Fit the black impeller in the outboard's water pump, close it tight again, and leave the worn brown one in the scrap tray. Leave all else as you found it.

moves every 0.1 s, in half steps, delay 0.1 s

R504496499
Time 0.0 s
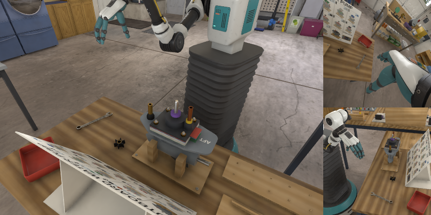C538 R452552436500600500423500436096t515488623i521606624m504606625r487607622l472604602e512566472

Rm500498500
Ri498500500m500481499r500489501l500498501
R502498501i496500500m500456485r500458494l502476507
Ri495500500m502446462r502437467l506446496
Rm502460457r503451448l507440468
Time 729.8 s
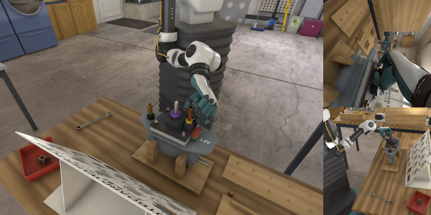C538 R523589352450569448572500431007t517531606i518563608m506543571r490540563l478540557e503575464

R504498501500480500500
Rt500499500i500499499
R503498499501520498500t500503498i501494497m500500499r500500499l501500499
R503498499501550498500t501509494i502489494m500500497r500500497l501500497
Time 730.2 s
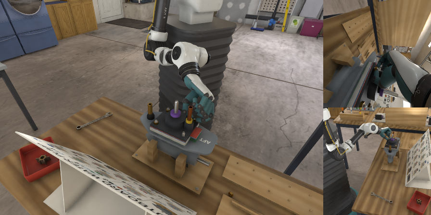C538 R523589352462569438585500448003t518534606i518559608m506543574r490540566l478539560e494574464

R503498499502578501500t502514492i503486492
R504500499502594501500t502512493m500500497r500500497l501501497
R504498499501602503500t502514493i503485492m500500497r500500497l501501497
R503498499499606502500m500500497
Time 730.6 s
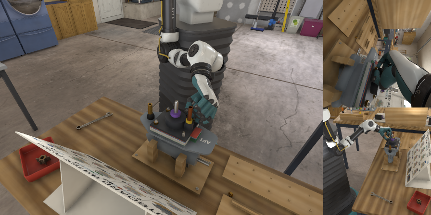C538 R523589353441570460556500417001t517535605i518558608m506543571r490540563l479539557e512575462

R503498499499596502500t501509496i502490495m500500499
R502498501497564501500t500502499i500498499m500500501r500500501l500500501
R502498501499518502500t500499500i499502500m500500502r500500502
R501500503500462500500t501496500i500504500
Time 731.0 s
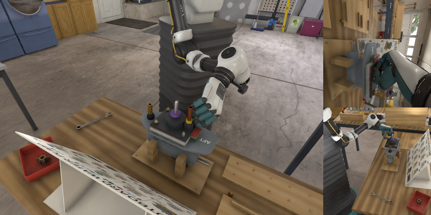C538 R522589354428570499501500400001t516535606i518558608m506543569r490540561l479540555e527570449

R499500504500420500500i500504499
R498498506500398500500t501498500
R498494506500396500500t500499500
R499494504498402499500i499502501m500500502r500500502l500500502
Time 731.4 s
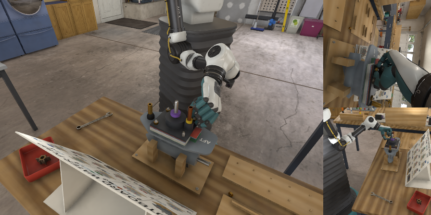C538 R523589353436570467546500411007t517531606i518562607m506543570r490540562l479540556e513575462

R499494502498410499500m500500503
R501496503498438499500m500500503r500500502
R504496501500468500500r500500502l500500502
Rm500500501
